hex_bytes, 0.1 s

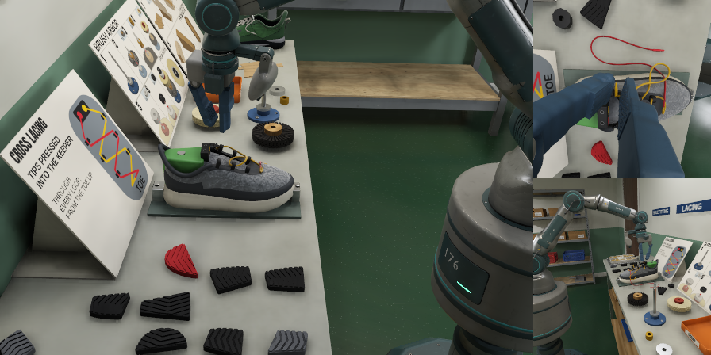R -80 494 967, -1 98 18, 96 6 -26, 12. Base. Camera 1502, 1 54 84, 100 -2 0

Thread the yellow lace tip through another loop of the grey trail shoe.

8037FB8447F47DE79BDF1800800800
